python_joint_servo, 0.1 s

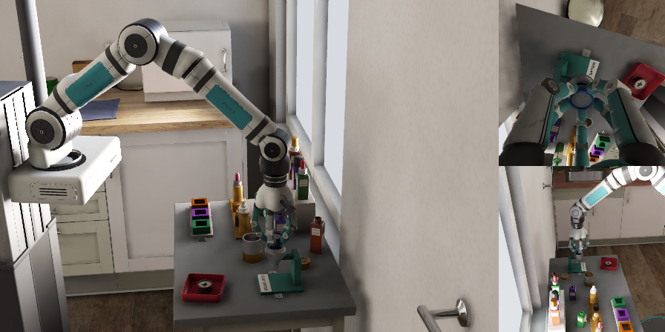R joints 7 44 89 0 48 -159, 654 -68 150, 0 0 -100, -89 46 0, 34, tips 0 -24 147, 23 -7 146, 14 20 147, -15 21 147, -24 -8 147. Torso joints 801. Camera 789 -1593 968, -12 92 -38, 99 12 -2
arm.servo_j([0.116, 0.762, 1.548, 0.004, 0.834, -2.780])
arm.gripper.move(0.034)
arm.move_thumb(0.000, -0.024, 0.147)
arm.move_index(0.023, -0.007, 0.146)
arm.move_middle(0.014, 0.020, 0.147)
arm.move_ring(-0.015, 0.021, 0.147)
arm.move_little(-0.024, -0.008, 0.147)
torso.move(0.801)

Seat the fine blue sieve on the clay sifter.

arm.servo_j([0.116, 0.772, 1.548, 0.004, 0.824, -2.780])
arm.gripper.move(0.019)
arm.move_thumb(0.000, -0.010, 0.140)
arm.move_index(0.006, -0.001, 0.137)
arm.move_middle(0.002, 0.005, 0.137)
arm.move_ring(-0.004, 0.003, 0.137)
arm.move_little(-0.006, -0.001, 0.137)
